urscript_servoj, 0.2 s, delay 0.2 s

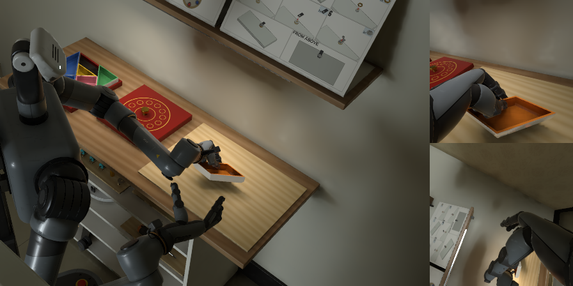R joints -30 18 54 140 -77 62 -113, 354 -317 406, 53 84 13, 82 -48 -31, 96, tips 17 -13 122, 29 106 123, 6 107 125, -18 107 121. L joints 46 24 -68 92 5 -96 149, 623 28 76, 50 -23 -84, -40 -92 1, 0, tips 16 -39 122, 24 -52 125, 6 -53 124, -13 -41 57. Torso joints 660. Base. Camera -78 -1035 1399, 39 61 -69, 89 -44 12
servoj([-0.5173, 0.3077, 0.9409, 2.4428, -1.3431, 1.0803, -1.9786]) # right
rq_move(0) # right
set_thumb([0.017, -0.013, 0.122]) # right
set_index([0.029, 0.106, 0.123]) # right
set_middle([0.006, 0.107, 0.125]) # right
set_ring([-0.018, 0.107, 0.121]) # right
servoj([0.8108, 0.4251, -1.1953, 1.6066, 0.0847, -1.6720, 2.6004]) # left
rq_move(255) # left
set_thumb([0.016, -0.039, 0.122]) # left
set_index([0.024, -0.052, 0.125]) # left
set_middle([0.006, -0.053, 0.124]) # left
set_ring([-0.013, -0.041, 0.057]) # left
set_torso([0.660])
set_base([0.000, 0.000, 0.0000])

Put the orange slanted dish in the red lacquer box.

servoj([-0.5173, 0.3099, 0.9429, 2.4437, -1.3428, 1.0801, -1.9754]) # right
servoj([0.8211, 0.5820, -1.1844, 1.7422, 0.1410, -1.4429, 2.3898]) # left
set_thumb([0.023, -0.075, 0.102]) # left
set_index([0.022, -0.031, 0.114]) # left
set_middle([0.006, -0.035, 0.113]) # left
set_ring([-0.013, -0.043, 0.056]) # left
set_base([0.000, 0.000, 0.0005])
